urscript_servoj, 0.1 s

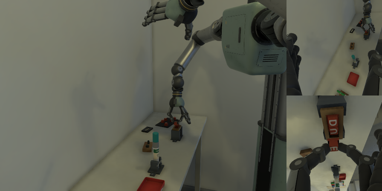R joints 32 84 -79 117 -35 -10 -47, 309 -351 115, 10 30 -95, -91 41 3, 10, tips 0 -15 145, 23 78 145, 0 12 147, -23 83 143. L joints 43 78 -7 123 -59 42 144, 449 204 654, 22 -88 -41, -90 -3 -43, 126, tips 0 76 145, 23 -74 147, 0 -74 147, -23 -74 147. Torso joints 881. Base. Camera 590 1037 636, -6 -97 -25, -100 7 -3
servoj([0.5516, 1.4713, -1.3867, 2.0380, -0.6135, -0.1743, -0.8141]) # right
rq_move(234) # right
set_thumb([0.000, -0.015, 0.145]) # right
set_index([0.023, 0.078, 0.145]) # right
set_middle([0.000, 0.012, 0.147]) # right
set_ring([-0.023, 0.083, 0.143]) # right
servoj([0.7498, 1.3582, -0.1205, 2.1400, -1.0318, 0.7320, 2.5174]) # left
rq_move(0) # left
set_thumb([0.000, 0.076, 0.145]) # left
set_index([0.023, -0.074, 0.147]) # left
set_middle([0.000, -0.074, 0.147]) # left
set_ring([-0.023, -0.074, 0.147]) # left
set_torso([0.881])
set_base([0.000, 0.000, 0.0000])

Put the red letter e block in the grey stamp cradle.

servoj([0.5456, 1.4639, -1.3902, 2.0283, -0.6039, -0.1665, -0.8193]) # right
rq_move(255) # right
set_thumb([0.000, -0.002, 0.139]) # right
set_middle([0.000, -0.007, 0.137]) # right
set_ring([-0.023, 0.088, 0.140]) # right
set_base([0.000, 0.000, 0.0003])
